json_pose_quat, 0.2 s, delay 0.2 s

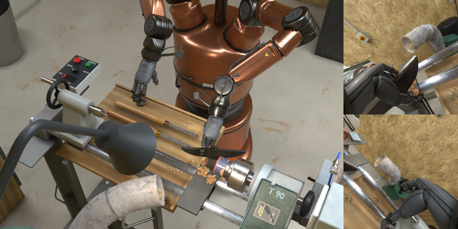R 572 19 358, 0 0 -100, 100 0 0, 81, tips 13 -10 103, 18 89 104, 3 90 105, -11 90 102. L 575 230 206, 16 -13 -98, -95 -30 -12, 33, tips 13 -9 104, 13 -72 105, 5 -37 62, -8 -34 55. Camera 1360 608 1370, -55 -35 -76, -50 86 -4
{"right": {"position": [0.572, 0.019, 0.358], "rotation": [0.000, -0.707, -0.707, 0.000], "gripper": 0.081, "thumb": [0.013, -0.010, 0.103], "index": [0.018, 0.089, 0.104], "middle": [0.003, 0.090, 0.105], "ring": [-0.011, 0.090, 0.102]}, "left": {"position": [0.575, 0.230, 0.206], "rotation": [0.002, 0.800, -0.591, 0.104], "gripper": 0.033, "thumb": [0.013, -0.009, 0.104], "index": [0.013, -0.072, 0.105], "middle": [0.005, -0.037, 0.062], "ring": [-0.008, -0.034, 0.055]}}

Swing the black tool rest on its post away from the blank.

{"right": {"position": [0.571, 0.019, 0.358]}, "left": {"position": [0.557, 0.228, 0.207], "rotation": [0.012, 0.734, -0.671, 0.103], "gripper": 0.028, "thumb": [0.013, -0.010, 0.104], "index": [0.013, -0.061, 0.105]}}
